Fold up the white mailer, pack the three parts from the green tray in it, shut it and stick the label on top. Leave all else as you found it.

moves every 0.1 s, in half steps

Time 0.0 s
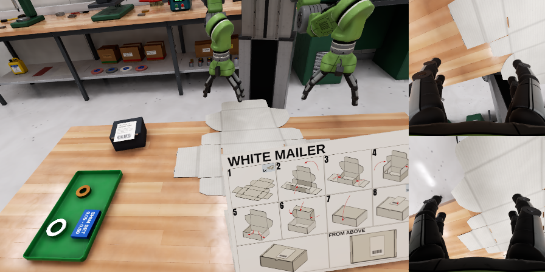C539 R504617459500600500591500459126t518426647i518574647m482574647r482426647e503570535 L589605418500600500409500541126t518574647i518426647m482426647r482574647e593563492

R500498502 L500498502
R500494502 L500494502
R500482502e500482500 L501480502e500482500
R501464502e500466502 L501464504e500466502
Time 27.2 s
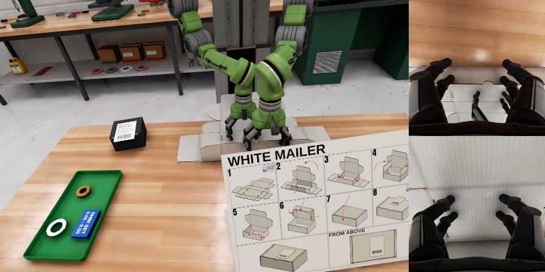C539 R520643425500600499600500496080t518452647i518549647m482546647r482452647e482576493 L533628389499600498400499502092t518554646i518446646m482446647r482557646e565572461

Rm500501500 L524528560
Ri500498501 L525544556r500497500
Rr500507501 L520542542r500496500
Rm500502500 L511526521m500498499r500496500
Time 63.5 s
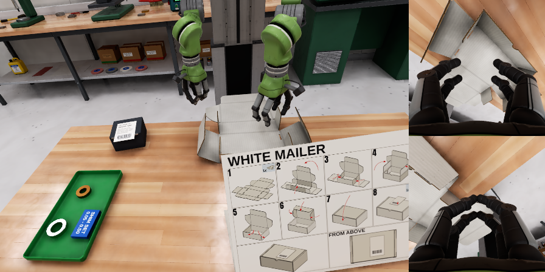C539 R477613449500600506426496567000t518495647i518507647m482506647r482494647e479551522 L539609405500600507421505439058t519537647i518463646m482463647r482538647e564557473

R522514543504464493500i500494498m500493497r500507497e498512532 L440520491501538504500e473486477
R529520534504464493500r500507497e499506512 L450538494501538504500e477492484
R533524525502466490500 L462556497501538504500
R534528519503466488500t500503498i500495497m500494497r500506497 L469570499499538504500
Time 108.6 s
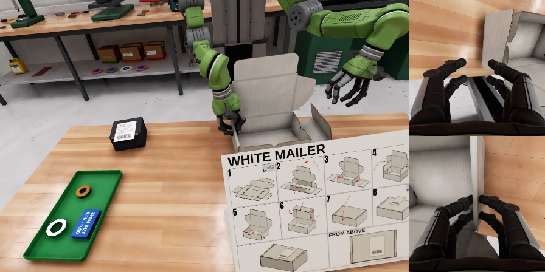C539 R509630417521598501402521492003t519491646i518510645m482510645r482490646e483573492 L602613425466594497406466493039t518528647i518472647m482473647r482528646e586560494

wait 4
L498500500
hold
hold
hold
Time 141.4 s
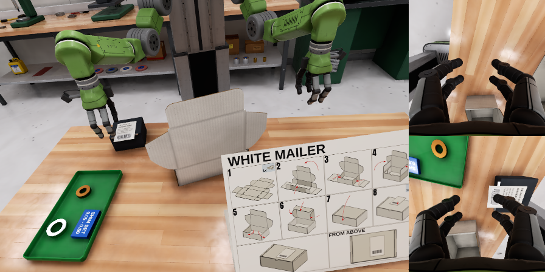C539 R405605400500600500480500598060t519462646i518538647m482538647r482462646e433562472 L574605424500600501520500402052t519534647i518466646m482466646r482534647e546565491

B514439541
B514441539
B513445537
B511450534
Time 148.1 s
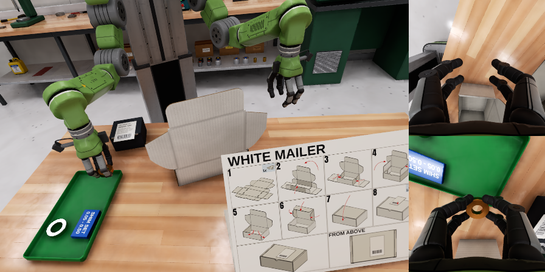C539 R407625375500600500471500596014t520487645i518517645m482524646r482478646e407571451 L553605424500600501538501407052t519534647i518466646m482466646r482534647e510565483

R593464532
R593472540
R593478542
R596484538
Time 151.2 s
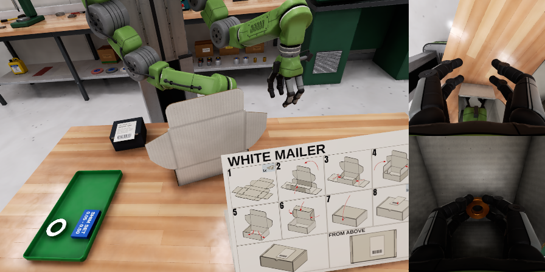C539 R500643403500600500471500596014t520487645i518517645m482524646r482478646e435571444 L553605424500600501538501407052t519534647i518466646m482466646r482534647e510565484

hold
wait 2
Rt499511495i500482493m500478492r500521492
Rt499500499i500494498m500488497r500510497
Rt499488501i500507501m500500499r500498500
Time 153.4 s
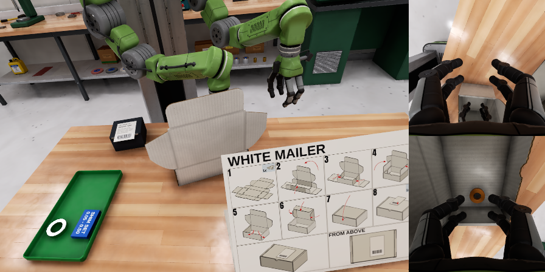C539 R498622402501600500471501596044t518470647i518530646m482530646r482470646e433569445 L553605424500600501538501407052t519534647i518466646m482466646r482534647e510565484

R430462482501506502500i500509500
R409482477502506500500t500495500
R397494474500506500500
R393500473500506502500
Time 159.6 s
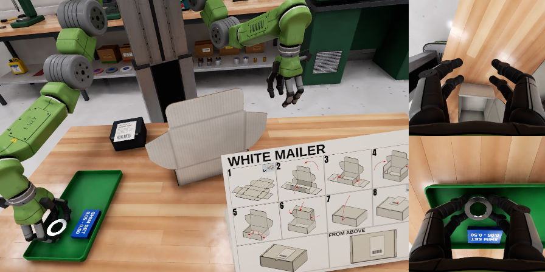C539 R374643337500600500505500600032t519478646i518526646m482530646r482475646e393559409 L553605424500600501538501407052t519534647i518466646m482466646r482534647e510565484

R504476507
R511454513
R527446525500498500500i500482495m500482496r500517495
R545452542500494500500t500513495i500480493m500480494r500520493
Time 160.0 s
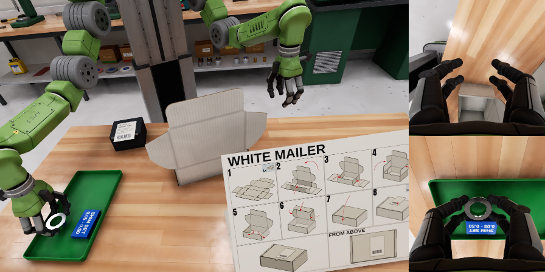C539 R377636339500600500505500600032t519478646i518526646m482530646r482475646e395562414 L552605423500600501538501407052t519534647i518466646m482466646r482534647e510565484

R562462557500492500500t500515494i500477492m500477493r500522492
R572468566500492500500i500476492m500476493r500524492
R580470569502492500500
R579470571502492500500t499514495r500524491
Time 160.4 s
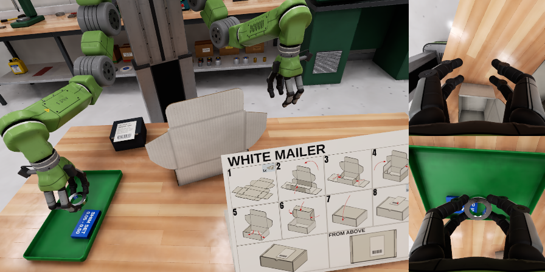C539 R391629352500600499499501600030t520479645i518525646m482529646r482475646e403568429 L553605424500600501538501407052t519534647i518466646m482466646r482534647e510565484

R579472571502492499500
R579474571502492499500
R579472571500492498500
R579472571500492500500
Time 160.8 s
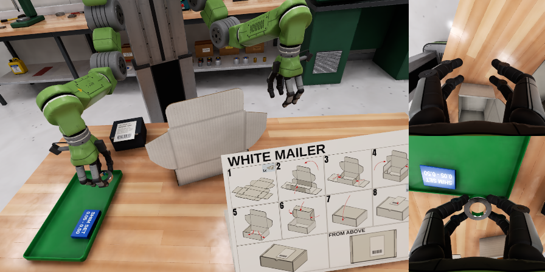C539 R406624365500600499494501600030t519479645i518525646m482529646r482475646e408571444 L553605424500600501538501407052t519534647i518466646m482466646r482534647e510565484

R581474570502492500500
R584476567502492499500
R587480557502490499500
R591486550500490498500
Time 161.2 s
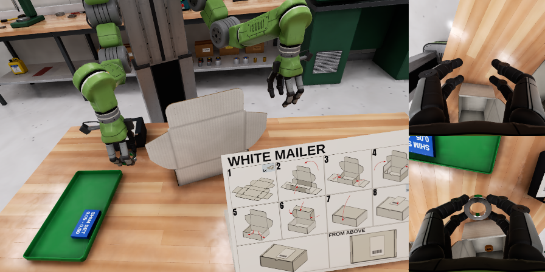C539 R426618381499600500487500599030t519479645i518525646m482529646r482475646e409571455 L553605424500600501538501407052t519534647i518466646m482466646r482534647e510565483

R599492541500492498500
R603498534502492499500
R604498528502492499500
R606498529500492498500
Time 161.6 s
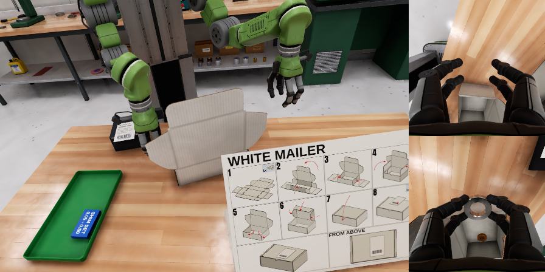C539 R447618388499600500481500598030t519479645i518525646m482529646r482475646e411571454 L553605424500600501538501407052t519534647i518466646m482466646r482534647e510565483

R606498531500490498500
R606500531500490498500i501478492m501477492r501524491
R604500528500492498500i501478492m501477492r501524491
R598506527500492498500i501478492m501477492r501524491
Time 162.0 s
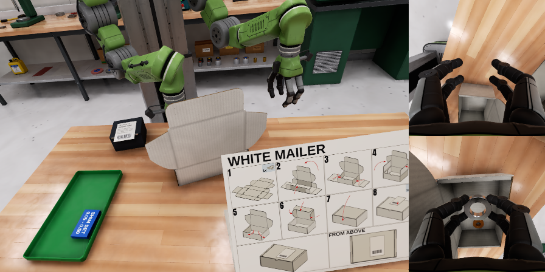C539 R469618394499600500475500597030t519479645i518525646m482529646r482475646e419571450 L553605424500600501538501407052t519534647i518466646m482466646r482534647e510565484

R581518522i501478493m501477493r501524491
R560536517499496498500i501478493m501477493r501524491
R536558511i501478493m501477493r501524491
R515574506500498498500i501478493m502477493r501524491
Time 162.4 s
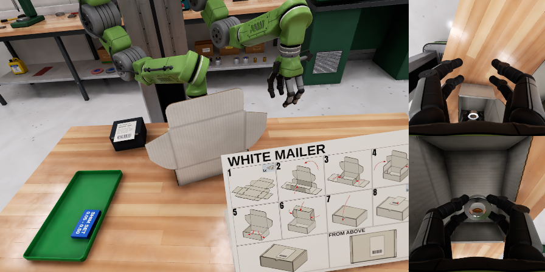C539 R483626398499600500471500596030t519479645i518525646m482529646r482475646e425572447 L553605424500600501538501407052t519534647i518466646m482466646r482534647e510565484

R503574503i502478493m502477493r502525491
R500568502i502478493m502477493r502525491
R500554500i502478492m502477492r502525490
R498540500i502478492m502477492r502525490
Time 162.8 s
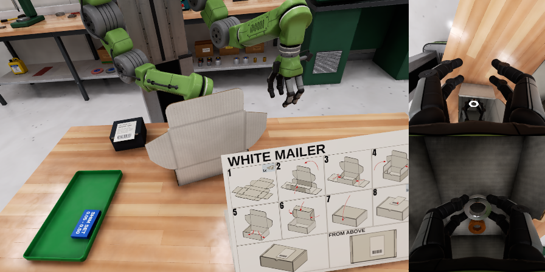C539 R484640398499600500471499596030t519479645i518525646m482529646r482475646e425574447 L553605424500600501538501407052t519534647i518466646m482466646r482534647e510565484

R498522500i502478492m502477492r502525490
Ri502478492m502477492r502524491
Ri502478492m502477492r502524491
Ri502477492m502477492r502524491
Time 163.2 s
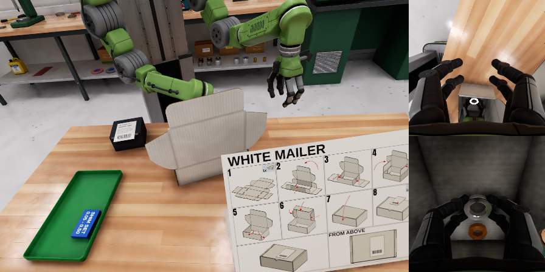C539 R484643398500600500471500596030t519479645i518525646m482529646r482475646e425574447 L553605424500600501538501407052t519534647i518466646m482466646r482534647e510565484

R500498502i502477492m502477492r502524491
Rt498513496i502478492m502477492r502524491
Rt499507498i501488497m501488497r501513496
Rt501500500i500499500m500499500r500501500
Rt500499500i500501500m500501500r500499500
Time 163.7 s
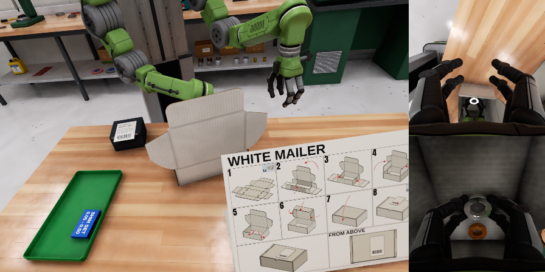C539 R484643398500600500471500596032t520478646i518526646m482530646r482474646e425574447 L553605424500600501538501407052t519534647i518466646m482466646r482534647e510565484

Rt500499500i500501500m500501500r500499500
Rt499498500i500502500m500502500r500499500
Rt500498500i500502500m500502500r500498500
Rt499491500i500506500m500506500r500494500
R498500501t499491500i500506500r500494500
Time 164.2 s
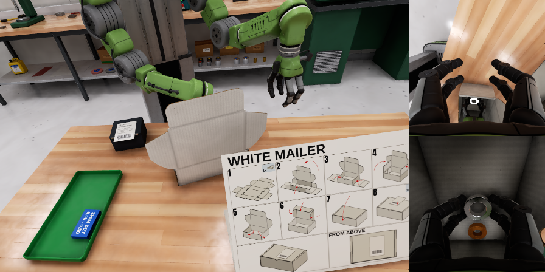C539 R484643398500600500471500596043t519471646i518531646m482534646r482469646e425574447 L553605424500600501538501407052t519534647i518466646m482466646r482534647e510565484

Rt499494500i500503500m500503500r500496500
Ri500501500m500499500r500499500
Rm500497500
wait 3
Rr500499501
R496500501i500500501
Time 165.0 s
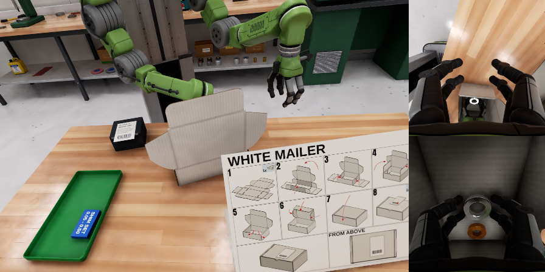C539 R484643398500600500471500596049t518468646i518533646m482534646r482467646e425574447 L553605424500600501538501407052t519534647i518466646m482466646r482534647e510565483

hold
hold
hold
hold
R498456500i500501499
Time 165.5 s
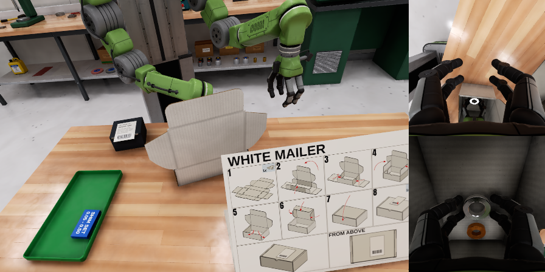C539 R483643398500600500471500596048t518468646i518532647m482534646r482467647e424574447 L553605424500600501538501407052t519534647i518466646m482466646r482534647e510565483

R498412500
R494394499r500501500
R484404500500502500500t500496500i500503500m500502500r500498499
R465426493500504500500t500491500i500509500m500508500r500492499
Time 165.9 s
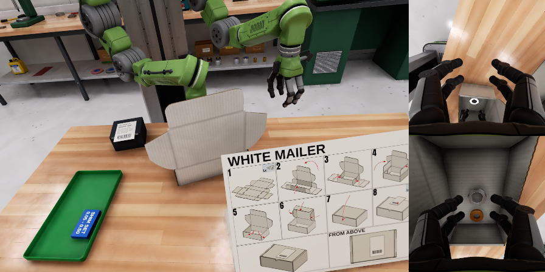C539 R482624397501600500471501596050t518467646i518533646m482534646r482467647e423572448 L553605424500600501538501407052t519534647i518466646m482466646r482534647e510565483

R444448486502506500500t500486500i500514500m500513500r500486499
R419472480502508500500t500483500i500517500m500517500r500483500
R403490476500510502500t500482500i500518500m500519500r500481500
R395500474500510502500t500485500i500516500m500516500r500484500
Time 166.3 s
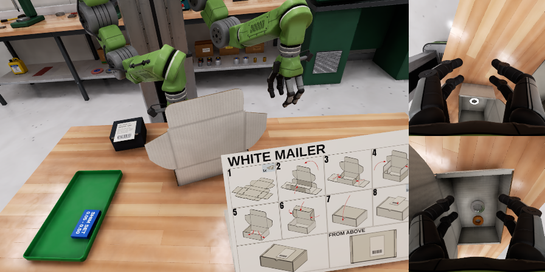C539 R466617393501600500477500597086t518448646i518551647m482551647r482449647e417571451 L553605424500600501538501407052t519534647i518466646m482466646r482534647e510565483

R393500473500510502500
R393500473500510502500
R393502473500510502500
R394502471500510502500
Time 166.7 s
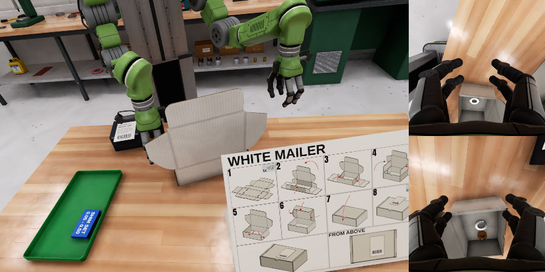C539 R444618387501600500484500599105t518439646i518561646m482560647r482439647e411571455 L553605424500600501538501407052t519534647i518466646m482466646r482534647e510565483

R397502466500512502500
R406508456500512502500
R415512444500510502500
R422516431500510502500
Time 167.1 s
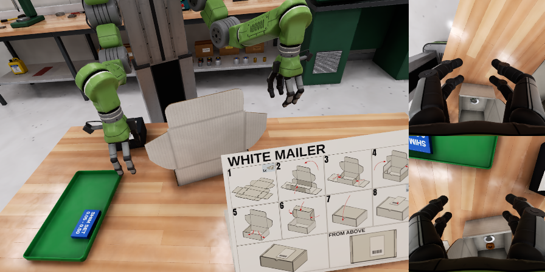C539 R424619378501600500492500600105t518439646i518561646m482560646r482439646e409571452 L553605424500600501538501407052t519534647i518466646m482466646r482534647e510565483

R431518421500510502500
R435520416498510501500
R437520414498510501500
R437520412498512501500
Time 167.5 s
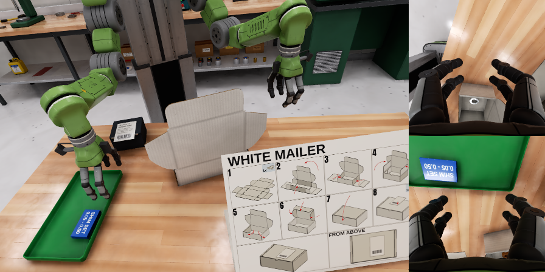C539 R410624360500600501500499600105t518439646i518561646m482560646r482439646e408570437 L553605424500600501538501407052t519534647i518466646m482466646r482534647e510565483

R437520412498512501500
R437520414498510501500
R442518419498510500500
R463510450
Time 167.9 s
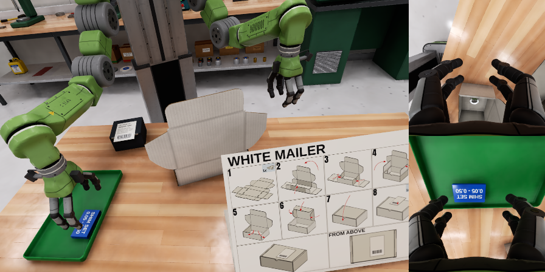C539 R397629342501600501508499600105t518439646i518561646m482560646r482439646e403564419 L553605424500600501538501407052t519534647i518466646m482466646r482534647e510565484

hold
R500498500
hold
R502500500
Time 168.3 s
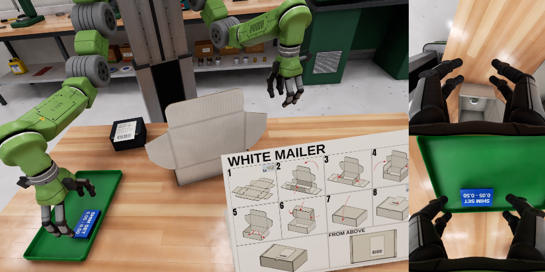C539 R395629340501600501509499600105t518439646i518561646m482560646r482439646e403563417 L553605424500600501538501407052t519534647i518466646m482466646r482534647e510565484

R500522498498502501500
R500544498
R500550498500502500500
R500544500
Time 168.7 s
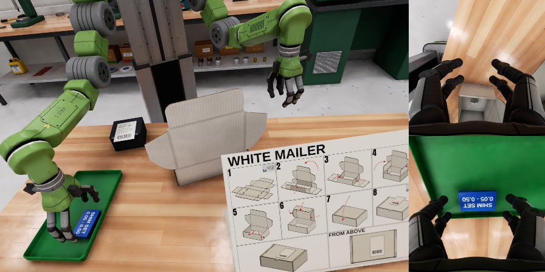C539 R395637339500600500510500600105t518439646i518561646m482560646r482439646e403564415 L553605424500600501538501407052t519534647i518466646m482466646r482534647e510565484

R500534502
R499528504
R500516502
R500504502
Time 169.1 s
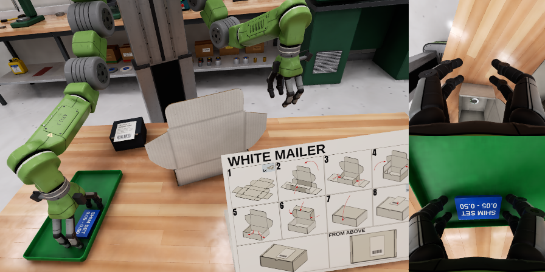C539 R395643339500600500510500599105t518439646i518561646m482560646r482439646e403564414 L553605424500600501538501407052t519534647i518466646m482466646r482534647e510565484

hold
Rt500504500i500497500m500497500r500503500
Rt500506500i500494500m500495500r500506500
Rm500495500
Ri500494500m500494500r500506500
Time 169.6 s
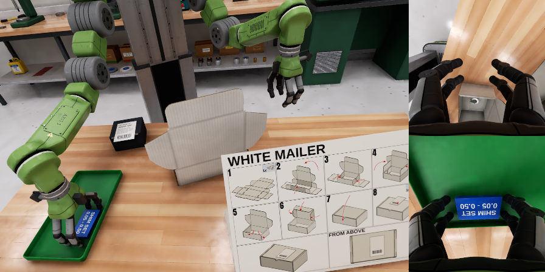C539 R395643339500600500510500599095t518445646i518556646m482556646r482444646e403564414 L553605424500600501538501407052t519534647i518466646m482466646r482534647e510565484

Ri500494500m500494500r500506500
Rt500501500i500494500m500494500r500506500
Rt500502500i500494500m500494500r500506500
Rt500503500i500494500m500494500r500506500
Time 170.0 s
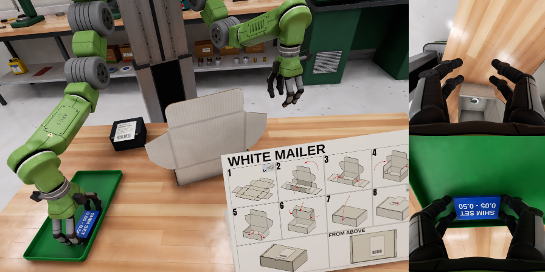C539 R395643339500600500510500599088t518446646i518550646m482550646r482450646e403564414 L553605424500600501538501407052t519534647i518466646m482466646r482534647e510565484

Rt500504500i500494500m500494500r500506500
Rt500504500i500494500m500499500r500501500
Rt500504500i500499500
Rt500501500
Rt500506500i500489500m500488500r500512500
Rt500513500i500478499m500478499r500523499
Rt500519499i500469496m500470496r500530497
